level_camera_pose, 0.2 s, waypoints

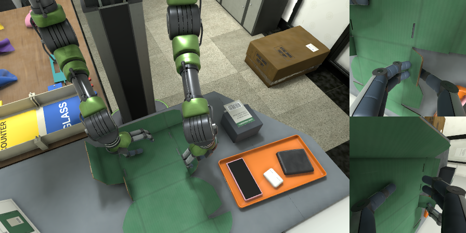R -120 782 383, 65 71 28, 58 -70 42, 54, tips 0 -33 144, 12 38 146, -12 38 146. L 56 769 306, -31 94 -14, 85 34 40, 8, tips 0 23 144, 12 -2 144, -12 -2 144. Base. Camera 821, 0 84 55, 100 0 0
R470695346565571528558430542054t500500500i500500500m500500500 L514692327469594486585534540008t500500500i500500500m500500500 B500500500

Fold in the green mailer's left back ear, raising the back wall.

R470698346566570529558429541092t500462497 L514693326469594486585534540000t500473487i500518489m500518489
